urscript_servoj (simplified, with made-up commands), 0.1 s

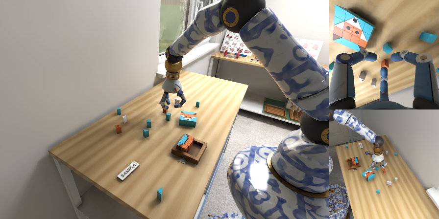R joints 0 45 -27 88 23 53 -53, 558 -164 68, 0 0 -100, 95 32 0, 35, tips 0 -26 133, 22 13 133, -22 13 133. Torso joints 511. Base. Camera 247 479 489, 40 -75 -52, -87 -50 5
servoj([0.0057, 0.7826, -0.4665, 1.5284, 0.4055, 0.9316, -0.9281])
rq_move(192)
set_thumb([0.000, -0.026, 0.133])
set_index([0.022, 0.013, 0.133])
set_middle([-0.022, 0.013, 0.133])
set_torso([0.511])
set_base([0.000, 0.000, 0.0000])

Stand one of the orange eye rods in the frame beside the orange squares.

servoj([0.0870, 0.9237, -0.4412, 1.3097, 0.4220, 0.9924, -0.9480])
rq_move(193)
set_middle([-0.023, 0.013, 0.133])
